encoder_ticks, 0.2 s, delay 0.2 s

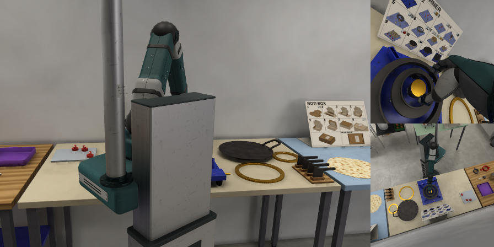R joints 57 30 116 -3 0, 367 -449 986, 0 0 -100, 54 -84 0, 73, tips 15 2 125, 24 91 126, 7 91 125. Torso joints 708. Base. Camera -774 576 1464, 72 -65 -26, -67 -75 3
2699,2387,3370,2014,2048,73,15,2,125,24,91,126,7,91,125,708,0,0,2048

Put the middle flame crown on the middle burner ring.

2699,2387,3371,2013,2047,74,15,2,124,24,91,126,6,91,125,708,0,0,2082
